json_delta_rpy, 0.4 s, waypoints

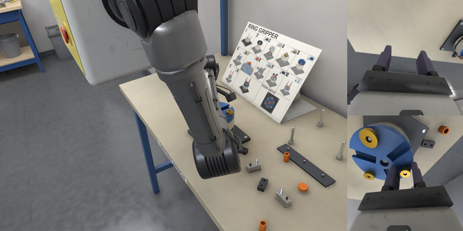R 274 28 132, 0 0 -100, -84 -54 0, 31. L 351 358 229, 0 0 -100, -6 -100 0, 60. Base. Camera -140 -662 698, 32 75 -58, 88 -46 -11

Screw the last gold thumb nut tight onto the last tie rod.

{"right": {"position": {"x": -0.1, "y": 0.2, "z": 8.4}, "rotation": {"roll": 0.0, "pitch": 0.0, "yaw": 32.6}}, "left": {"position": {"x": -0.1, "y": 0.2, "z": 0.1}}, "base": {"forward": 0.0, "left": -0.1, "turn_left": 0.0}}
